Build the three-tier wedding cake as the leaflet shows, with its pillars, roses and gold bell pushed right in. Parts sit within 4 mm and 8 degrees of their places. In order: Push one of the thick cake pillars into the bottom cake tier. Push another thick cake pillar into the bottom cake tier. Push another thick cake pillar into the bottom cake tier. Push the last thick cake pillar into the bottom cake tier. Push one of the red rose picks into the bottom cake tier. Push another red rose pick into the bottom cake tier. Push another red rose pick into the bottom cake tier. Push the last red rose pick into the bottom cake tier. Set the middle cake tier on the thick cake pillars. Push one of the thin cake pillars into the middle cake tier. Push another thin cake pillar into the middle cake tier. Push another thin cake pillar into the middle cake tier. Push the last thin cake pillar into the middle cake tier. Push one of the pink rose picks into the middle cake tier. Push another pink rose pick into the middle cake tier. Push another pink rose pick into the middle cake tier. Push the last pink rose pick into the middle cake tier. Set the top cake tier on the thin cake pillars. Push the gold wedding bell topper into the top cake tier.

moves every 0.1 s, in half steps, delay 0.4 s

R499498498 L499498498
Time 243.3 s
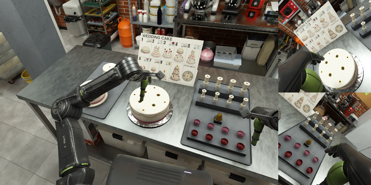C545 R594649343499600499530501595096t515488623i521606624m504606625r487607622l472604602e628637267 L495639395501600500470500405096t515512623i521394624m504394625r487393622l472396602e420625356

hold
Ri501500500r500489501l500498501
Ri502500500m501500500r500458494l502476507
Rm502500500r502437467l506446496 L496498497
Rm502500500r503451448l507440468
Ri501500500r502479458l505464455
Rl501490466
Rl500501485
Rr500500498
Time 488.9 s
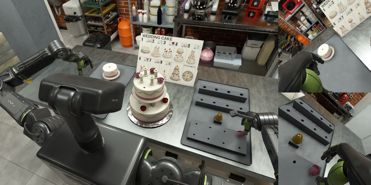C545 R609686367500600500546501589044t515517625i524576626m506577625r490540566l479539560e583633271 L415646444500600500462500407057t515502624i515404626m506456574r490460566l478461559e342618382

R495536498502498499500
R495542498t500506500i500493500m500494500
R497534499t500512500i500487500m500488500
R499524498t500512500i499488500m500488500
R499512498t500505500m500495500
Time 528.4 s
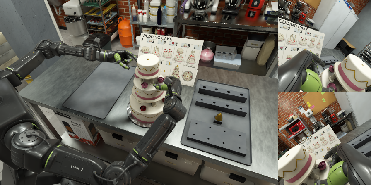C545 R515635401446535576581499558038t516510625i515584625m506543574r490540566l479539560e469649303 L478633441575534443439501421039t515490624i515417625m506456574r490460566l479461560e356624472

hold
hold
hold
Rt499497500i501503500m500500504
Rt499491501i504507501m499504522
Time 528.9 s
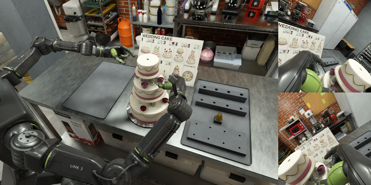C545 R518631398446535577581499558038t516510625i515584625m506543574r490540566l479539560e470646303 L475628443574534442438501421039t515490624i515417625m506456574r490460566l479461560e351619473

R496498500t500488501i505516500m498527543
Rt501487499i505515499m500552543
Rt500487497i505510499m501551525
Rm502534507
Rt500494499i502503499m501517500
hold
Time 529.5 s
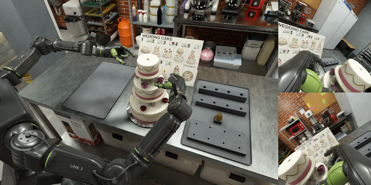C545 R518631398446535576581499558063t515499626i519597626m504558611r490540566l479539560e470646303 L475628443574534442438501421039t515490624i515417625m506456574r490460566l479461560e351619473

hold
L496496500
hold
hold
hold
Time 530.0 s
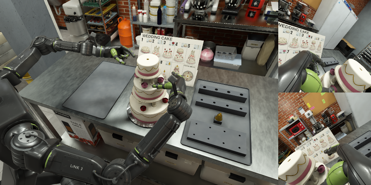C545 R518631398446535576581499558096t515488623i523602626m506606625r490540566l479539560e470646303 L475628443574534442438501421039t515490624i515417625m506456574r490460566l479461560e351619473

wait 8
R498504490496500495500t500514501i501493499m500490500 L477500508504500503500
R499512480491498491500t500517501i501491499m500487500 L456502519505502506500
R500518471486494485500t500514500i500491499m500488500 L431504533510502511500
R500522467482492480500t500513500i500489500m500488500 L414506539514502515500e425456514
R499524465479492479500t500514500i500486500m500488500 L405508543518502520500
R500524467479492479500t500507500i500487500m500488500 L403508544519504522500
R501524471478492477500t500504500i500495500m500494500 L407510542520504524500
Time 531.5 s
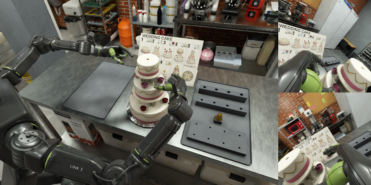C545 R518632396447539575581498559081t515500624i524594626m506598625r490540566l479539560e469646302 L471629445573537443438502422039t515490624i515417625m506456574r490460566l479461560e347617475

R501522473478492477500t500503500i500497500m500495500 L408510544523504525500
R501520473478492477500t499500500i500499500m500499500 L408510544524504526500e431482495
R499518474478490477500t500505500i500496500m500497500r500500499l500500499 L409508541524504526500e437486494
R499518474478490477500t500501500i500499500m500499500r499500500l501500500 L410508538524506526500e442494494
R497518475478492477500t501507500i500497500m500496500r500500499l500500499 L412510539524506528500
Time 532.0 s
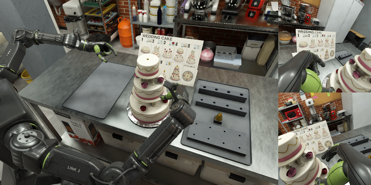C545 R519640386451562562575494565049t515514624i524578625m506580625r490540566l479539560e469644299 L447632456564558449436503423039t515490624i515417625m506456574r490460566l479461560e325607477

R498520477479492479500t500499500i500501500m500499500r500500501l500500501 L412510539524504528500
R500518476479492479500 L414510539524504526500
R499520474478492477500 L412510539522504527500
R497520475478492477500 L411510542522504527500e455504488
R499522474478492477500 L409512541524504526500
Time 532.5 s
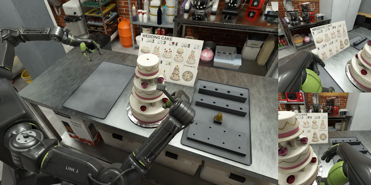C545 R520647379462582543568493573042t515519624i524575625m506577625r490540565l479539559e469641297 L422636468545581463433504426039t515490624i515417625m506456574r490460566l479461560e307605476

R498522472480490476500 L409512541523504525500
R497524470479490479500 L409512541520504524500
R499528470479492479500e492490477 L409512541520504524500
R499528470482492480500e491490476 L415512540518502520500
R501526469482494482500e489498477 L422512537515502517500
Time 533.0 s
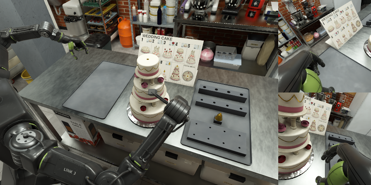C545 R521654371478595523561495579044t515517624i524576625m506576625r490540566l478539560e467640294 L398640480523595481430502429039t515490624i515417625m506456574r490460566l479461560e293608473

R500522476487496486500 L440510527510502513500
R499514483491496491500 L459504517506500508500
R499506489496498495500 L480502509504500503500
R500502496
hold
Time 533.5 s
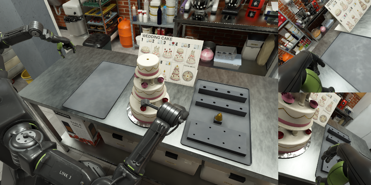C545 R522661363494600506554498584044t515517624i524576625m506576625r490540566l478539560e465639287 L376644490505600496428501431039t515490624i515417625m506456574r490460566l479461560e280616470

hold
hold
hold
hold
L499498498
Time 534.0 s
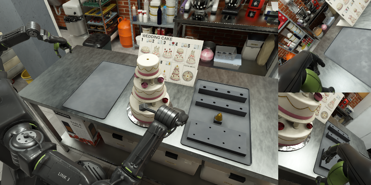C545 R523664360500600500553500585044t515517624i524576625m506576625r490540566l478539560e464639285 L368645494501600500427500431039t515490624i515417625m506456574r490460566l479461560e277619468

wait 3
B500498501
B502492505
B504483511
B506474517
B507466522
B509459526
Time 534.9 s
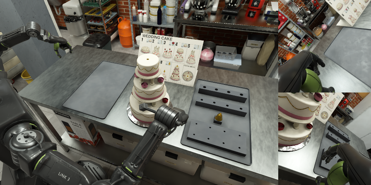C545 R523664360500600500552500585044t515517624i524576625m506576625r490540566l478539560e464639285 L369646494501600500428500431039t515490624i515417625m506456574r490460566l479461560e277619468

B511452531
B512447534
B513443537
B514441539
L499498498 B515438541
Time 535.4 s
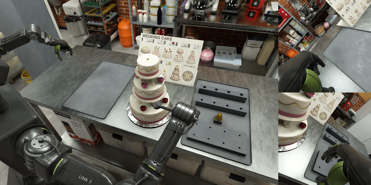C545 R537664363500600500546500589044t515517624i524576625m506576625r490540566l478539560e481639285 L373645485501600500433500426039t515490624i515417625m506456574r490460566l479461560e283618455

B515438540
B514439540
B514441538
B513444536
B511450532
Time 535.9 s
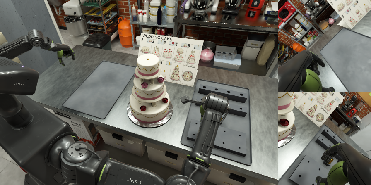C545 R562664374500600500532500595044t515517624i524576625m506576625r490540566l478539560e517639288 L382645470501600500445500417039t515490624i515417625m506456574r490460566l479461560e297619428

B510455530
B509462525
B507470520
B505478514
B503486509
